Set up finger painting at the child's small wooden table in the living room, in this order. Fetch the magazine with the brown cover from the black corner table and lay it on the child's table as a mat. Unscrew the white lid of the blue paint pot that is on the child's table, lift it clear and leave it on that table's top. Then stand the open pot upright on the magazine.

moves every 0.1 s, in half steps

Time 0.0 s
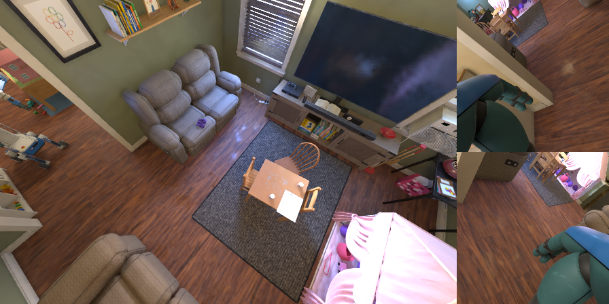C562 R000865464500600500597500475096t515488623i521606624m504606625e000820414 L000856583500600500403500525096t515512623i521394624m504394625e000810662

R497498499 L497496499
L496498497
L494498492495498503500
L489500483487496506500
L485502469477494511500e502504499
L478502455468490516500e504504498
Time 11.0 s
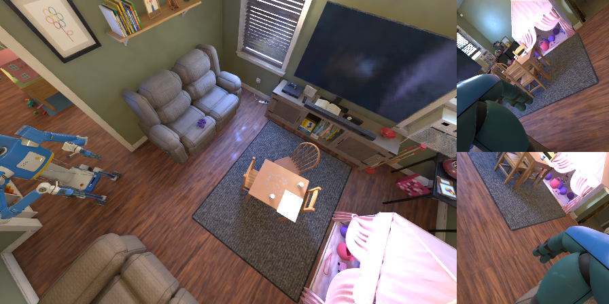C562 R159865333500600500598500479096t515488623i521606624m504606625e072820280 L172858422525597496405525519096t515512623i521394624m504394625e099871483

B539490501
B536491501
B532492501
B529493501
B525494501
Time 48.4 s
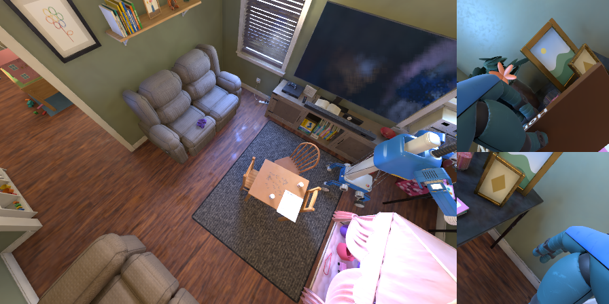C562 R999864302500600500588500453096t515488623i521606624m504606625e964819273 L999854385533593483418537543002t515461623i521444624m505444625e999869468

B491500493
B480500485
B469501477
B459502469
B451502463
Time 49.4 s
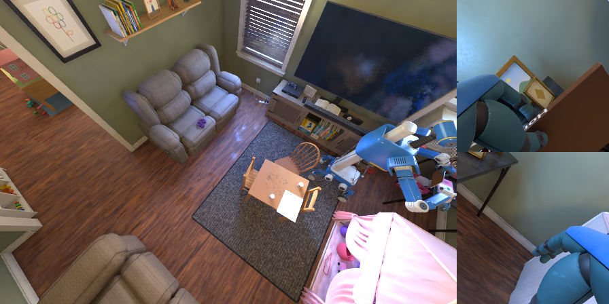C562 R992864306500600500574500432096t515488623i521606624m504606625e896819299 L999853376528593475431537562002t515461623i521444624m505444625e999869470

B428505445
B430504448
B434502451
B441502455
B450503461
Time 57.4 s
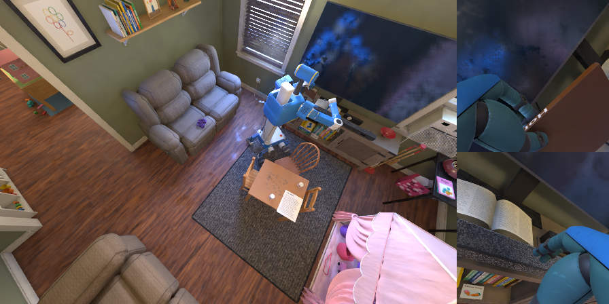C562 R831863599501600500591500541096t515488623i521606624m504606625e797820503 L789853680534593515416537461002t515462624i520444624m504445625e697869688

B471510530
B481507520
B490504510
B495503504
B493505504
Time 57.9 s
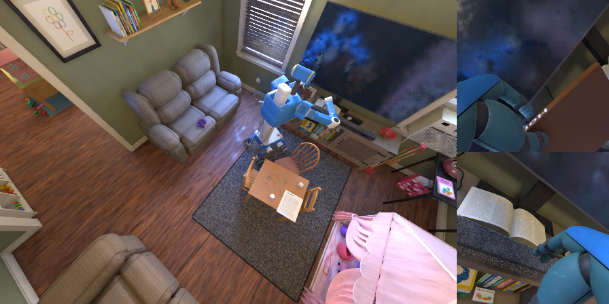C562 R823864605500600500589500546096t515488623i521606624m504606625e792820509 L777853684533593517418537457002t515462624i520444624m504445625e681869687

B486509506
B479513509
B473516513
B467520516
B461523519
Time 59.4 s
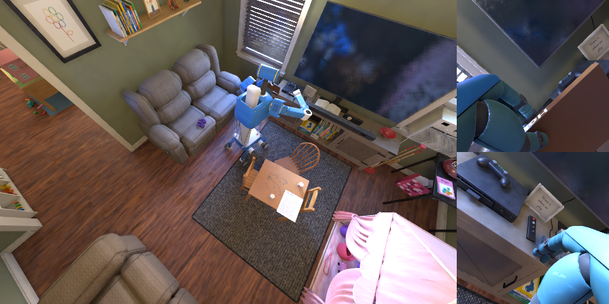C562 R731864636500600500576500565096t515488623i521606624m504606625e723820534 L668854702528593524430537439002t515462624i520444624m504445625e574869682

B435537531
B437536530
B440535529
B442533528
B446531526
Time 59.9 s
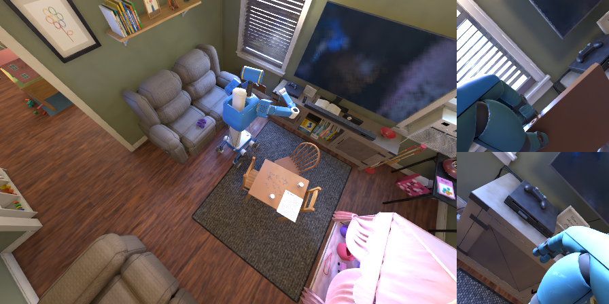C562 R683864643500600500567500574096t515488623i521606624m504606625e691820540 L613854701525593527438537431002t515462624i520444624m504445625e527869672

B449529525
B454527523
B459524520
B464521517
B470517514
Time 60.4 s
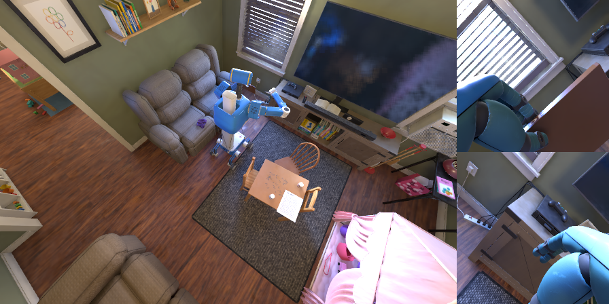C562 R655864645500600500562500578096t515488623i521606624m504606625e667820542 L581853698523593529443537427002t515462624i520444624m504445625e493869661

B476514512
Lt499489496i500508497 B483511509
B490507505
hold
hold
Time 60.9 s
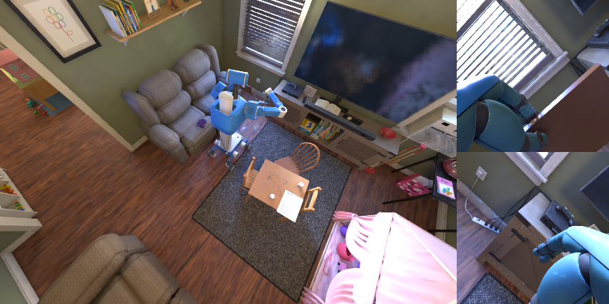C562 R644864645500600500560500580096t515488623i521606624m504606625e658820543 L568854696522593530445537425002t514462624i521445624m504445625e481869656

hold
hold
hold
hold
hold
L501500497
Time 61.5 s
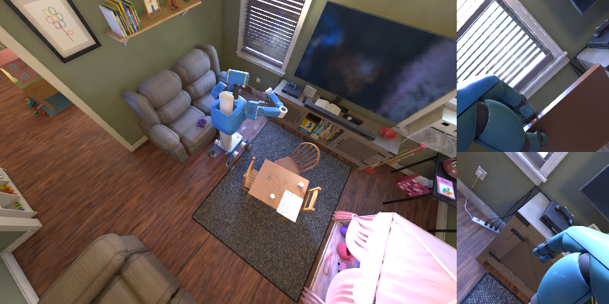C562 R644864645500600500560500580096t515488623i521606624m504606625e659820543 L569853696522593530445537425002t514462624i521445624m504444625e481869656

B498500500
B493500500
R500500496 L500498496 B488499500
B483498501
B478498501
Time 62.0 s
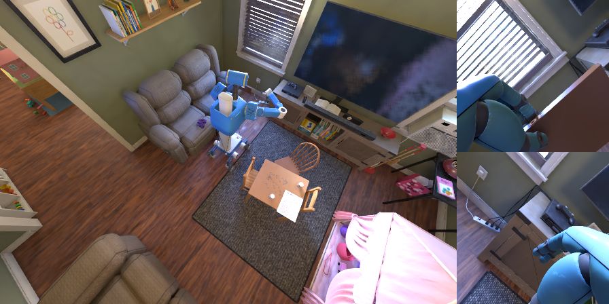C562 R642864641500600500560500580096t515488623i521606624m504606625e656820539 L566854692522593530445537425002t514462624i521445624m504444625e479869653

B472498501
B468497500
B464497501
B459497501
Lt501489496m500505498 B454496501
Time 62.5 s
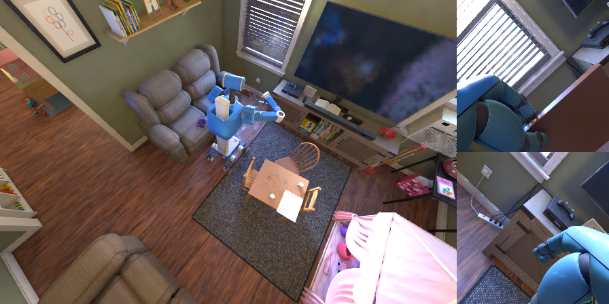C562 R633864627500600500560500580096t515488623i521606624m504606625e647820525 L557854678522593530445537425002t514462624i521445624m504444625e470869638

B450496501
B447496502
B444495502
B440494502
B436494501
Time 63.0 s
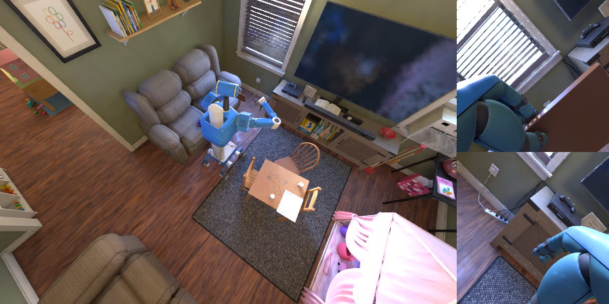C562 R618864604500600500559500580096t515488623i521606624m504606625e633820501 L541854654522593530445537425002t514462624i521444624m504444625e454869614

B434494501
B430494502
B429494502
B426493502
B425493502
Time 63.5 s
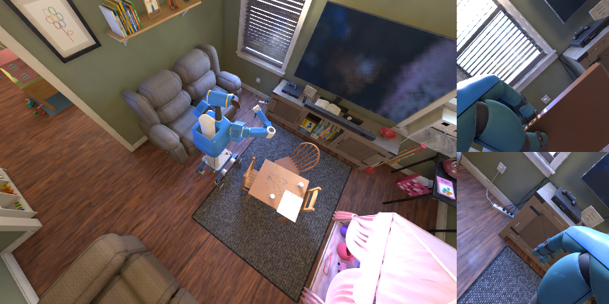C562 R600864576500600500559500581096t515488623i521606624m504606625e614820471 L524853626522593530446537425002t514462624i521444624m504444625e435869583

B423493502
B422493501
B423493501
B421493502
B421493502
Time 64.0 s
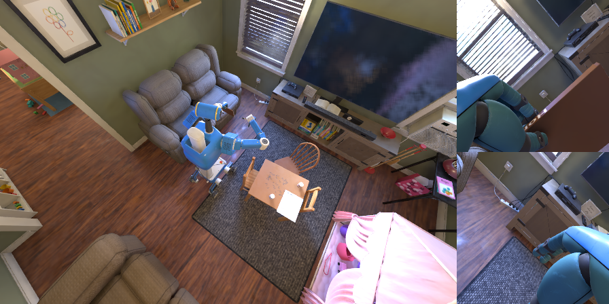C562 R577864539500600500558500581096t515488623i521606624m504606625e593820437 L500854589522593530446537424002t514462624i521444624m504444625e414869548

B422492502
B423493502
B423493502
B424493502
B426493502
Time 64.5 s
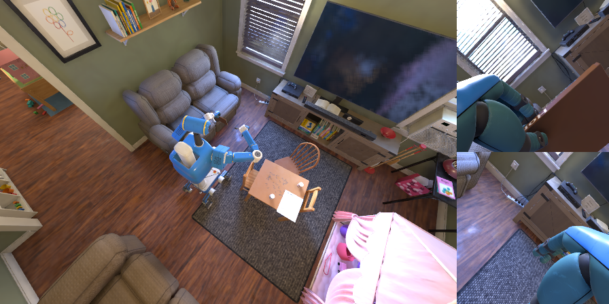C562 R556864505500600500558500582096t515488623i521606624m504606625e573820404 L479853554521593530447537424002t514462624i521444624m504444625e393869513

B427493502
B431494501
B434494501
B436494502
B438494502
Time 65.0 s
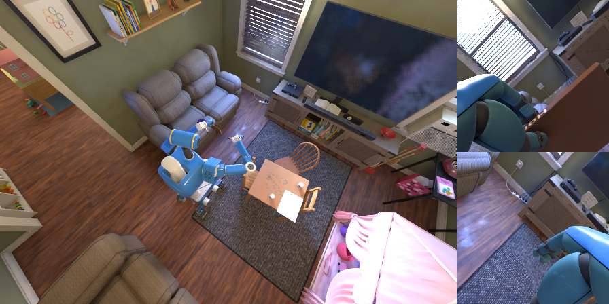C562 R538864475500600500557500582096t515488623i521606624m504606625e555820374 L460853524521593530447537424002t514462624i521444624m504444625e374869481

B442495501
B446495501
B450495501
B454496501
B459497501
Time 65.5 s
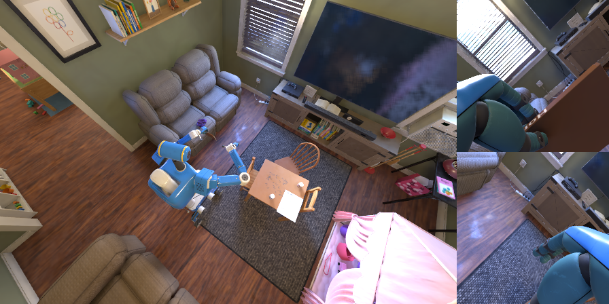C562 R524864451500600500557500582096t515488623i521606624m504606625e541820350 L446853499521593531447537424002t514462624i521444624m504444625e360869457

B463497502
B468497502
B473497501
B478498500
B483499500
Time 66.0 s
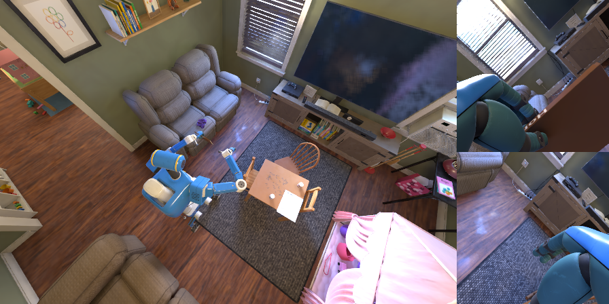C562 R515864439500600500557500582096t515488623i521606624m504606625e533820339 L438853486521593531448537423002t514462624i521444624m504444625e351869443

B487499500
B492499500
B497498500
B498495500
B495488500
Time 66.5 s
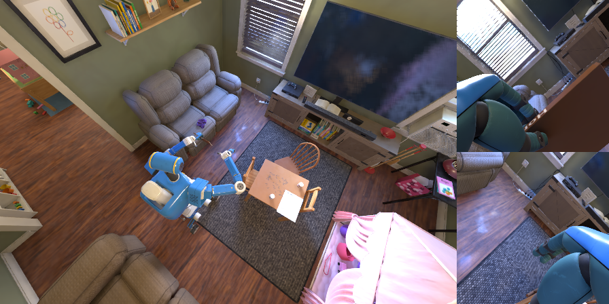C562 R513864434500600500557500582096t515488623i521606624m504606625e532820335 L436853482521593531448537423002t514462624i521444624m504444625e349869439

B492479500
B489471501
B486463501
B483457501
B481451502
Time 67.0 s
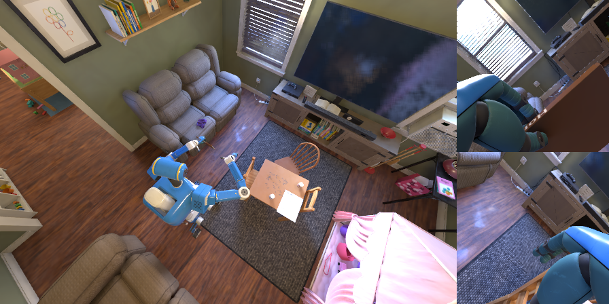C562 R521864422500600500557500582096t515488623i521606624m504606625e541820320 L444853470521593531448537423002t514462624i521444624m504444625e359869425

B479446502
B476441502
B474437502
B474434502
B474432501
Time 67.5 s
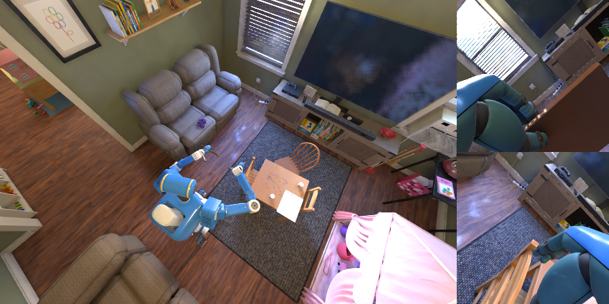C562 R541864393500600500556500583096t515488623i521606624m504606625e560820294 L463853440521593531448537423002t514462624i521444624m504444625e377869397

B473431502
B473431502
B473431502
Lt501490497m501506497 B474433501
B475435500
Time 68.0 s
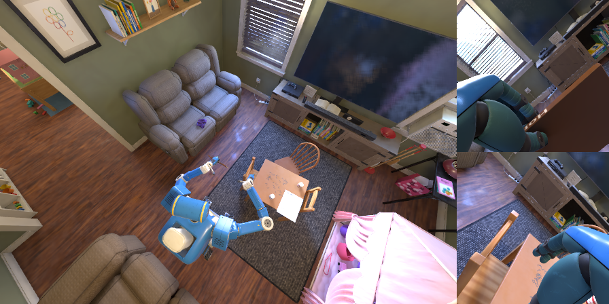C562 R562863362500600501555499583096t515488623i521606624m504606625e581820265 L483852408521593532449538423002t514462624i521444624m504444625e397869366

B476439502
B479446502
B481452502
B483457502
B485463501
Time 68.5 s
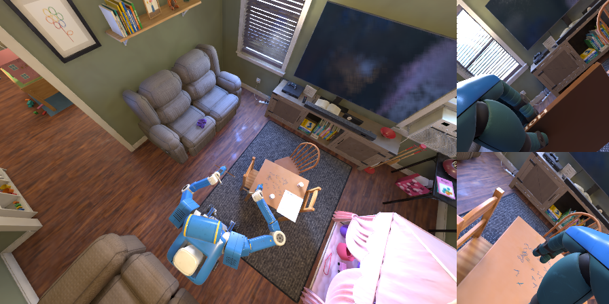C562 R579864339500600500555500584096t515488623i521606624m504606625e598821242 L500853385520593531449537422002t515462624i521445624m505445625e413869340

B489471501
B491479501
B494486500
hold
B503495500
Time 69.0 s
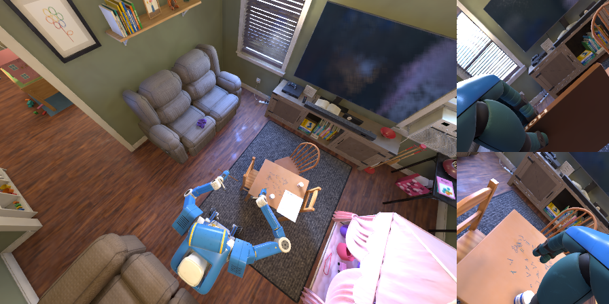C562 R585864330500600500555500584096t515488623i521606624m504606625e605821234 L506853376520593531449537422002t515462624i521445624m505445625e419869331

B509489501
B516479502
B522470502
B528462502
B532456502
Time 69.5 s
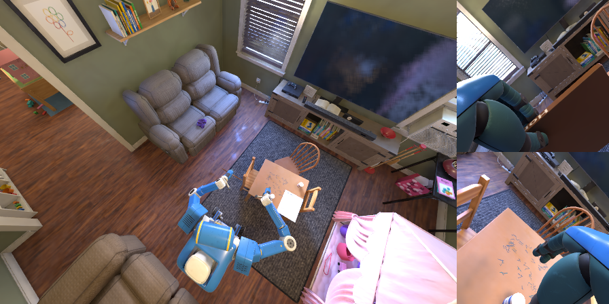C562 R598864332500600500554500584096t515488623i521606624m504606625e619821235 L519853378520593531450537422002t515462624i521445624m505445625e434869332

B536452503
B539448503
B541446503
B542444503
B543443503
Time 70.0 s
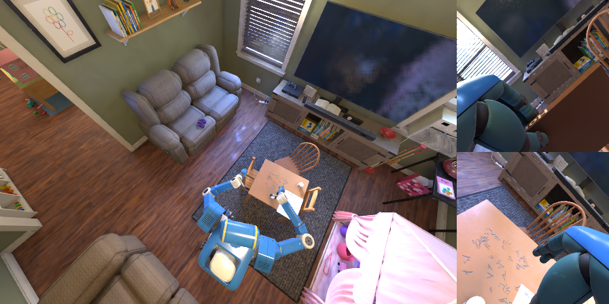C562 R631864335500600500554500584096t515488623i521606624m504606625e653821239 L552853380520593531451537421002t515462624i521445624m505445625e466869334

B541444503
B539447503
Lt502489496 B536451503
B532457502
B528463502
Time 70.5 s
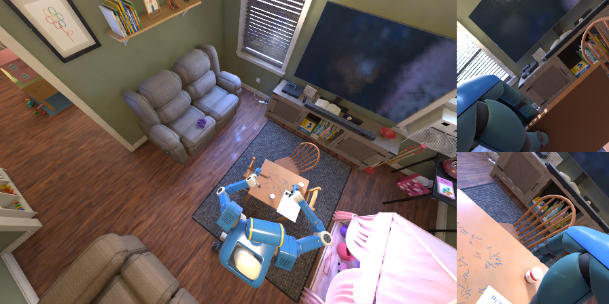C562 R661864338500600500553500585096t515488623i521606624m504606625e686821243 L581853382519593532451537421002t515462624i521445624m505445625e498869336

B522471502
B515479501
B509488500
hold
hold
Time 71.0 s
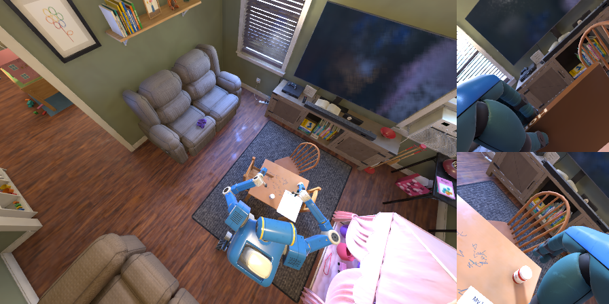C562 R676864340500600500552500585096t515488623i521606624m504606625e697820244 L596853384519593532452537421002t515462624i521445624m505445625e509869337

hold
hold
hold
hold
hold
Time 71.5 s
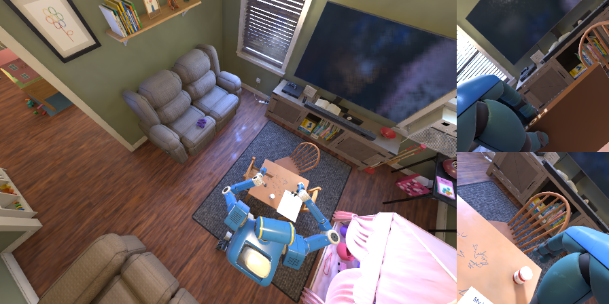C562 R675864340500600500552500585096t515488623i521606624m504606625e697820244 L595853384519593532452537421002t515462624i521445624m505445625e509869337

hold
hold
L530524512500506500500
L562544521502512499500
L579556526502516499500
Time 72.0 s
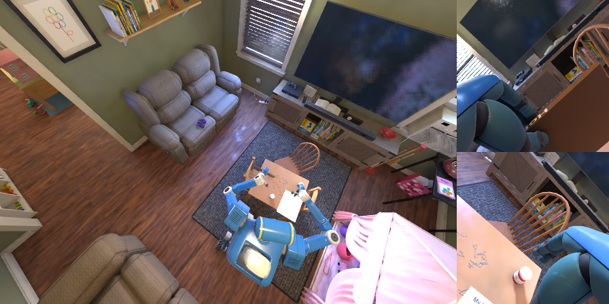C562 R675864340500600500552500585096t515488623i521606624m504606625e697820244 L603858386521593531448538424002t515462624i521445624m505445625e512870337

L579556526501516497500
L578556524501516497500
L577558525501516497500
L575560526501516497500
L577560525503516496500
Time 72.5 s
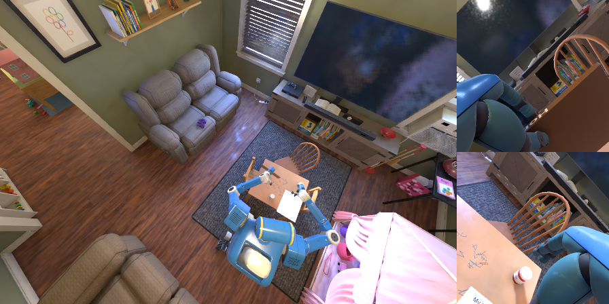C562 R675864340500600500552500585096t515488623i521606624m504606625e697820244 L623872392526592529438539432002t515462624i521445624m505445625e522870337

L574560524503516496500
L573564522501516497500
L571568523501516497500
L570568521501516497500
L565572519503516496500
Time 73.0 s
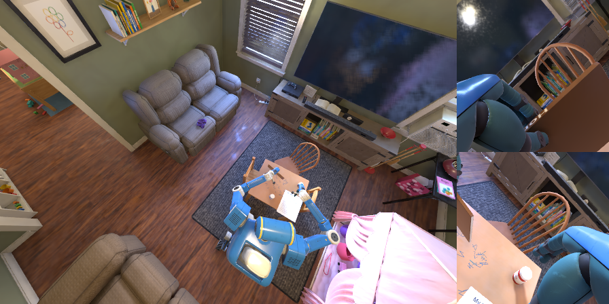C562 R675864340500600500552500585096t515488623i521606624m504606625e697820244 L641888397531591526430540441002t515462624i521445624m505445625e533868339

L559578520503516496500
L547586515502516499500
L529588508501514497500
L493576490504510494500
L457560472506504490500t500489497
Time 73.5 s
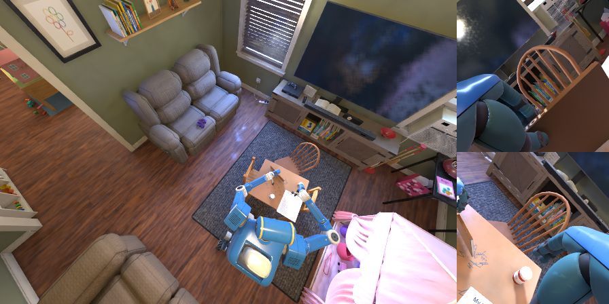C562 R675864340500600500552500585096t515488623i521606624m504606625e697820244 L649906398536590524425543450002t515462624i521445624m505445625e540867339

L440550463509500487500
L440550463510500484500
L447558468512500483500
L454564474512500483500
L462566476510500484500t501487495i500506498m500504498
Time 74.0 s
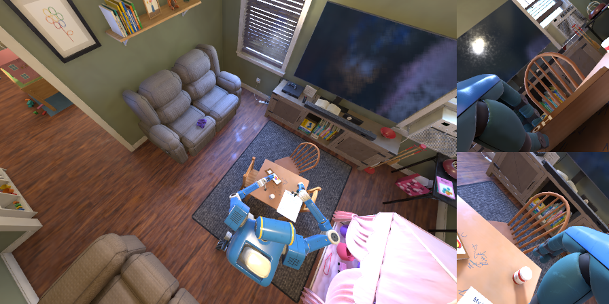C562 R675864340500600500552500585096t515488623i521606624m504606625e697820244 L635919389548582532432558455003t515464625i521446624m505446624e526879324

L469566482510500484500
L476562487508500485500
L483556493505500488500
L489548496503500492500
L493542499503500496500t500488497i500504499m500504499
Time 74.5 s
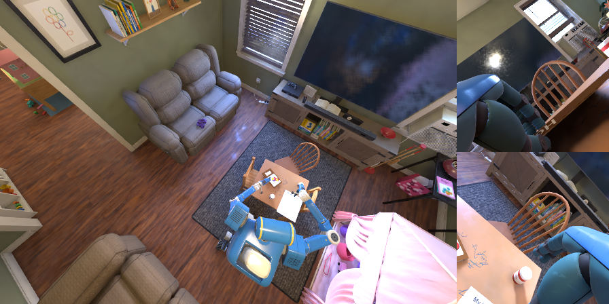C562 R675864340500600500552500585096t515488623i521606624m504606625e697820244 L630930385559571539441570461008t515467625i521445624m505443624e526883316

L499528503497500504500t500495499i500501500m500502500
L504514505493500508500t500499500i500499500m500499500
L506504508489500514500t500500499i500497500m500497500
L506500508486500518500t500496499i500500499m500501500
L505498506485500520500t500498499i500499500m500499500
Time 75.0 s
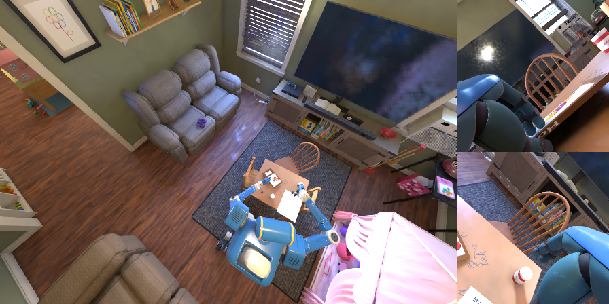C562 R675864340500600500552500585096t515488623i521606624m504606625e697821244 L630933386553577535435563458015t515471626i522443624m504441625e526883317

L502500504485500520500t500502499i500495500m500495500
L502502504485500520500t500504499i500489501m500490500
L502502504485500520500t500502498m500492500
L501500502487500520500t501506499i499490501m500492501
L498502501488500517500t501505499
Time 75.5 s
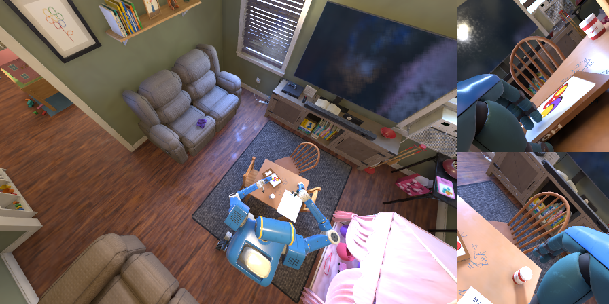C562 R675864340500600500552500585096t515488623i521606624m504606625e697820244 L630933385538589525426546451032t515477624i521430626m504430625e524879324

L495502498490500516500t501507499i500495500m500495500
L489502496491500513500t500506500i500495500m500495500
L484500490493500508500t500503501m500495500
L480496490i500497500m500497500
L486496494
